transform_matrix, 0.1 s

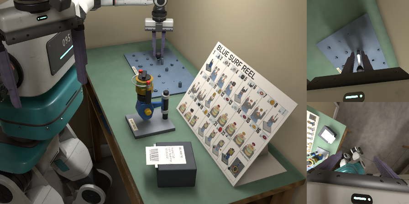R 243 -278 405, 0 0 -100, -63 -78 0, 128. L 287 648 46, 1 -5 -100, 98 18 0, 27. Base. Camera 552 -786 757, -16 81 -56, 98 20 1
right matrix: 0.776 -0.631 0.001 0.243 -0.631 -0.776 0.003 -0.278 0.000 -0.003 -1.000 0.405; gripper: 0.128
left matrix: -0.180 0.984 0.007 0.287 0.982 0.181 -0.054 0.648 -0.055 -0.003 -0.999 0.046; gripper: 0.027
base: 0.000 0.000 0.000

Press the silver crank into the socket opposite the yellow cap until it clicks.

right matrix: 0.776 -0.631 0.001 0.243 -0.631 -0.776 0.002 -0.278 0.000 -0.003 -1.000 0.405
left matrix: -0.180 0.984 0.010 0.287 0.982 0.181 -0.054 0.648 -0.055 0.000 -0.998 0.046; gripper: 0.000
